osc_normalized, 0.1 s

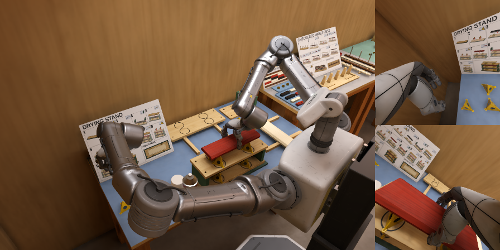R 431 -48 202, 0 -1 -100, 98 -21 0, 78, tips 11 4 134, 26 97 135, 7 98 135, -11 47 60. L 598 471 282, 0 -1 -100, -88 -48 0, 39, tips 14 -23 134, 26 -78 135, 7 -79 135, -10 -43 71. Base. Camera -141 785 1085, 57 -54 -62, -70 -72 -1

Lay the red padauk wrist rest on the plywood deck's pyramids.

[0.001, 0.000, -0.014, 0.000, 0.000, 0.000, -0.22, 0.006, 0.000, 0.000, 0.000, 0.000, 0.000, 0.000, 0.000, 0.000, 0.000, 0.000, 0.000, 0.000, 0.000, 0.000, 0.000, 0.000, 0.000, 0.25, 0.000, 0.000, 0.000, 0.000, 0.000, 0.000, 0.000, 0.000, 0.000, 0.000, 0.000, 0.000, 0.000, 0.000, 0.000]
